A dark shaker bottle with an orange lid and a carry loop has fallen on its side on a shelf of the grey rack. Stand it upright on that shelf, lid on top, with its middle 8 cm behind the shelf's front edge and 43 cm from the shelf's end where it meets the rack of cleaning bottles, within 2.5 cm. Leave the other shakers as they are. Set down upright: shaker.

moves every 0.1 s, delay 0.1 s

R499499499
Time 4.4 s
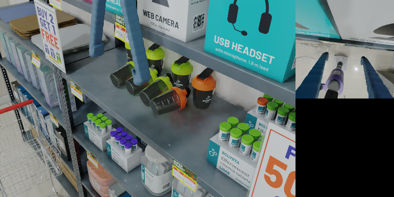C534 R481601441501600500566500425190e390520387

R499500499
R500503500e500504500
R500507500e500510500
R499512500e500515500
R499516499e500518500
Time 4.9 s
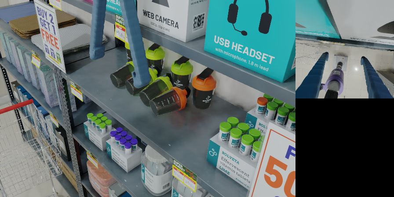C534 R481604441501600500566500425190e390521387

R499519499e500520500
R500523499e499521500
R500526500e499521499
R499523500e499521500
R499520499e499521500
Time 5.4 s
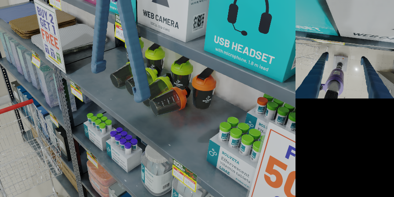C534 R481617441500600500566500425190e390532386

R499520499e499521500
R500518499e500521500
R500519500e500521500
R499519500e500521500
R499520500e500521500
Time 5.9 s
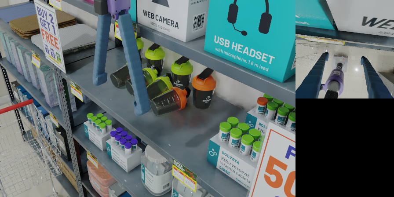C534 R481628441500600500566500425190e390543386

R499519499e500521500
R500520499e500521500
R500519499e500521500
R499520500e500521500
R499519500e500521500
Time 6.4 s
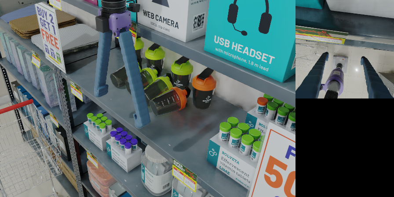C534 R481639441500600500566500425190e390555386

R499519500e500521500
R500520499e500521500
R500520499e500521500
R500520499e500521500
R499519500e500521500
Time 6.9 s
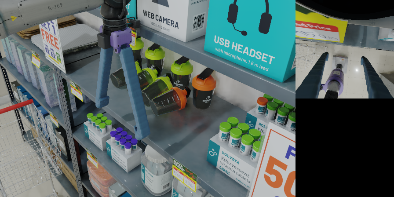C534 R481651441500600500566500425190e390566386

R499519500e500521500
R499519500e500521500
R500519499e500521500
R500519499e500521500
R499520499e500521500
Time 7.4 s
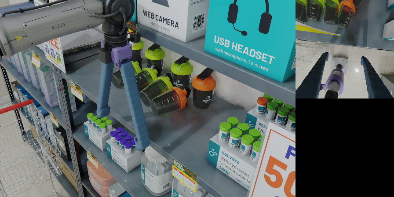C534 R481662441501600500566500425190e390577386

R499518500e500521500
R499514500e501521501
R500509500e501516501
R500505499e501509500
hold
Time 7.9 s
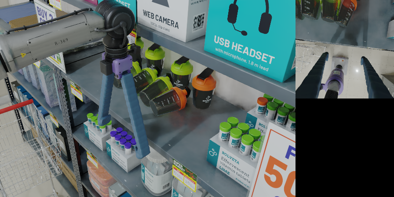C534 R481670441501600500566500425190e390589387

R499500499
hold
hold
hold
R501495500503501498475
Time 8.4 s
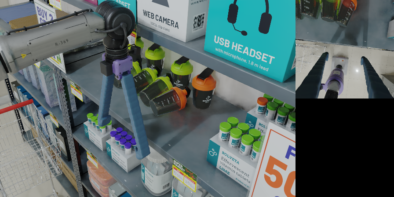C534 R481670441500600500566500425190e390589387

R504490502507503496460
R509484504512505494460
R515481508515507493460
R521478512516507491467
R525476516517507491478
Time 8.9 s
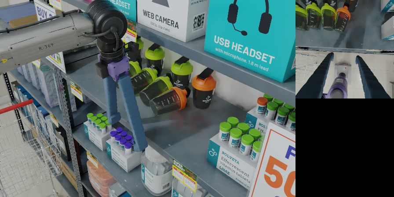C534 R486664444510598518560508421119e383587380

R529475519517507491500
R532477520516507491500
R533477523516507490500
R533477524516508490500
R535479524517508490500
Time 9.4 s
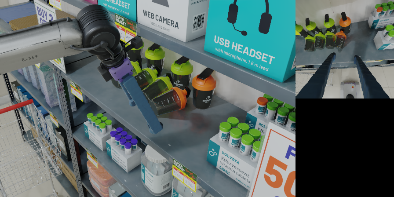C534 R502651455527586543552524418110e375586375

R534482526517507490500
R531484525517508490500
R528487523517508490500
R523491520515507491500
R518494516512505493500
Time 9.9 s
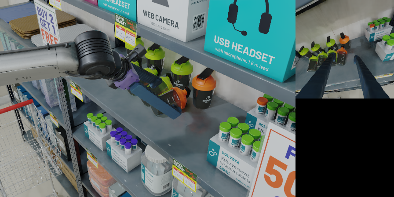C534 R520643469547563561546542422110e368585372

R512498512507503496500
R509500509
R505500506
R501500503500500499500
hold
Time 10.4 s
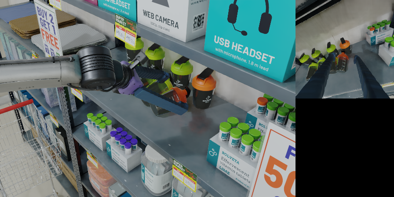C534 R525643473551558564546545423110e369585372

R499498499
hold
hold
R502505506500499502500
R506512514500498505500
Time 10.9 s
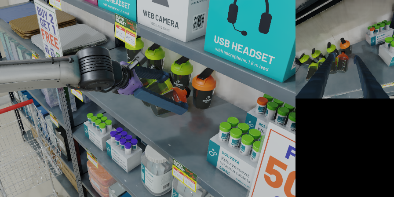C534 R524644474550558564546545423110e370585372

R512520522501495508500
R512523525501493511500
R511522523502493511500
R509519522502494509500
R506514517502496505500
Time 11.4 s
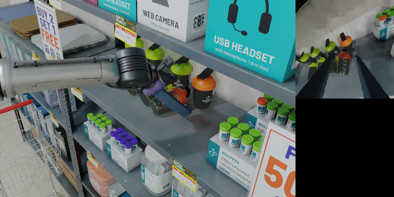C534 R530655485534565568544553428110e389588379

R505511514502498503500
R503507510
R502504506
R500501502
hold
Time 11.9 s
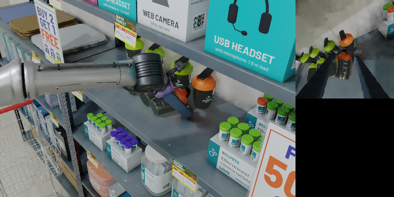C534 R533660491529565570544556430110e399590382

hold
R500498500500500500468
hold
hold
hold
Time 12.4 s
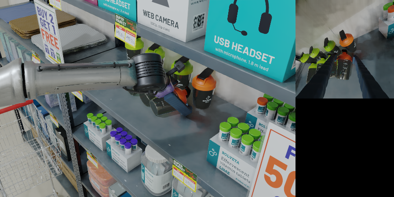C534 R533660491530565570544556430091e400590382

hold
hold
hold
R499499499
R499498498
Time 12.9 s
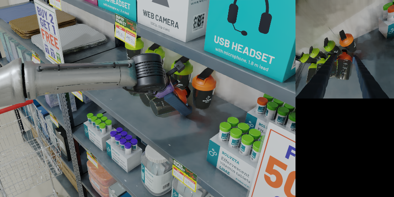C534 R533660491530565570544556430091e400590382

hold
hold
hold
R498494497500500499500
R496489492
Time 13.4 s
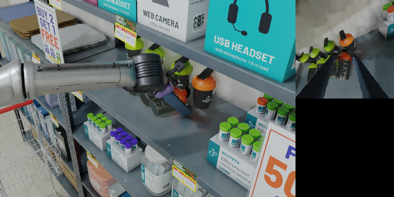C534 R533659491530565570544556430091e399590382

R494483485501501496500
R494479480503501493500
R493477476505501489500
R494478473505502486500
R494481474505502484500
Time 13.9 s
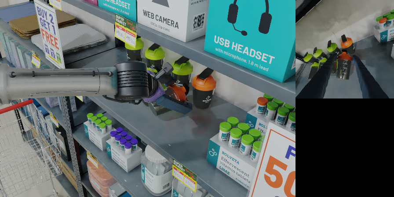C534 R530651481539556574551554433091e388587377

R495484476505503483500
R496487478505503484500
R496488478505502485500
R498490479505502486500
R498491481505501486500
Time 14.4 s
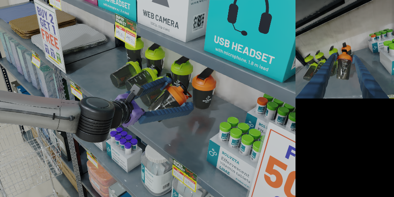C534 R528643468557530577564543436091e365585370

R498492482506502485500
R498492481506502484500
R498494481506502484500
R499495481506502484500
R499495482507502483500
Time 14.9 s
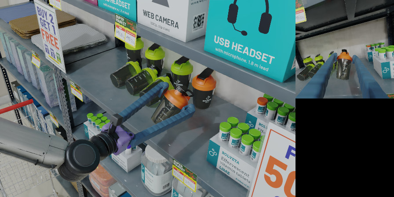C534 R527640459564506577572531438091e363585370

R499497483507502482500
R499498485507501482500
R499500487507501483500
R499502488507501483500
R499503491508501482500
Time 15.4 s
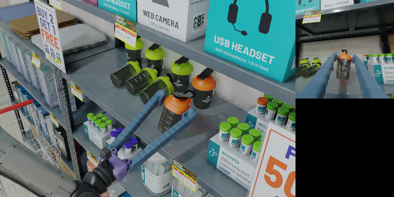C534 R526640450565477573576515437091e380586371

R499505493508500483500
R499508494507500484500
R498509494507500485500
R498510495505499490500
R499511498503498495500
